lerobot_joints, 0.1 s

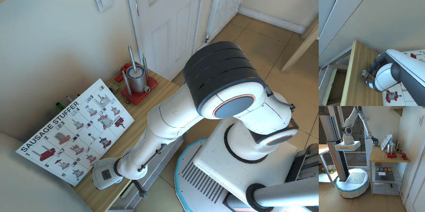R joints -52 34 122 -156 21 126, 445 433 786, 30 -15 -94, 46 89 0, 16, tips 22 47 176, 33 85 178, 9 83 178, -14 57 94, -30 55 84. Torso joints 535. Base. Camera 157 374 1614, 36 -37 -86, -77 -63 -5
{"j1.pos": -52.3, "j2.pos": 33.8, "j3.pos": 121.9, "j4.pos": -156.1, "j5.pos": 21.2, "j6.pos": 126.4, "grip.pos": 12, "thumb_x.pos": 21.8, "thumb_y.pos": 46.5, "thumb_z.pos": 176.2, "index_x.pos": 33.3, "index_y.pos": 84.6, "index_z.pos": 178.0, "middle_x.pos": 8.7, "middle_y.pos": 83.1, "middle_z.pos": 178.0, "ring_x.pos": -13.9, "ring_y.pos": 56.8, "ring_z.pos": 93.7, "little_x.pos": -30.0, "little_y.pos": 55.5, "little_z.pos": 84.4, "t1.pos": 535.4, "forward.pos": 0.0, "left.pos": 0.0, "turn_left.pos": 0.0}

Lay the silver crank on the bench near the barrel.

{"j1.pos": -52.3, "j2.pos": 33.8, "j3.pos": 121.9, "j4.pos": -156.0, "j5.pos": 21.2, "j6.pos": 126.4, "grip.pos": 9, "thumb_x.pos": 21.8, "thumb_y.pos": 48.7, "thumb_z.pos": 176.2, "index_x.pos": 33.3, "index_y.pos": 79.6, "index_z.pos": 178.0, "middle_x.pos": 8.7, "middle_y.pos": 84.6, "middle_z.pos": 178.0, "ring_x.pos": -13.7, "ring_y.pos": 56.9, "ring_z.pos": 93.7, "little_x.pos": -29.6, "little_y.pos": 55.5, "little_z.pos": 84.5, "t1.pos": 535.4, "forward.pos": -0.2, "left.pos": 0.0, "turn_left.pos": 0.0}
